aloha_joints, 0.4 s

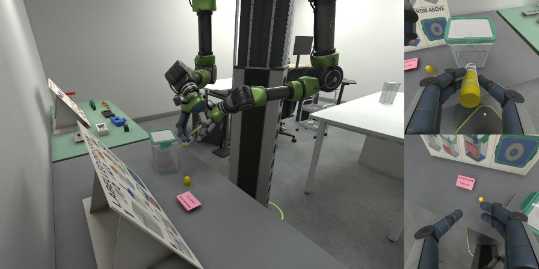R joints -13 -12 114 45 -71 96, 459 -44 173, 37 17 -92, -3 -98 -19, 32, tips 0 -25 145, 12 24 146, -12 24 147. L joints -46 -21 106 -129 50 -130, 327 -115 125, 57 -51 -64, -70 -71 -7, 16, tips 0 16 144, 12 -17 146, -12 -16 146. Torso joints 759. Base. Camera 989 316 457, -79 -48 -39, -51 86 -1
[-0.802, -0.362, 1.859, -2.260, 0.878, -2.274, 0.12, 0.000, 0.016, 0.144, 0.012, -0.017, 0.146, -0.012, -0.016, 0.146, -0.234, -0.207, 1.998, 0.789, -1.236, 1.680, 0.25, 0.000, -0.025, 0.145, 0.012, 0.024, 0.146, -0.012, 0.024, 0.147, 0.759, 0.000, 0.000, 0.000]

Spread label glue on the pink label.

[-0.841, -0.355, 1.856, -2.342, 0.866, -2.243, 0.01, 0.000, -0.001, 0.137, 0.012, 0.002, 0.137, -0.012, -0.001, 0.140, -0.233, -0.207, 1.997, 0.789, -1.237, 1.679, 0.25, 0.000, -0.025, 0.145, 0.012, 0.024, 0.146, -0.012, 0.024, 0.147, 0.759, 0.000, 0.000, 0.000]
